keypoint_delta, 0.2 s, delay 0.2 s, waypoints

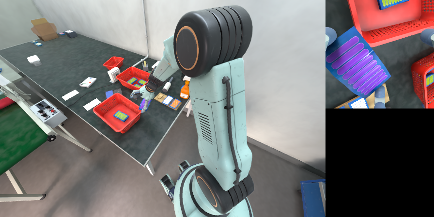R -142 540 482, -47 87 12, -20 -24 95, 120, tips 0 -70 147, 58 33 147, -58 34 147. Base. Head -33 52. Camera 732, 0 79 62, 100 0 0

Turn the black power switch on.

R476484439505497496483499481t500501500i500499500m500500500
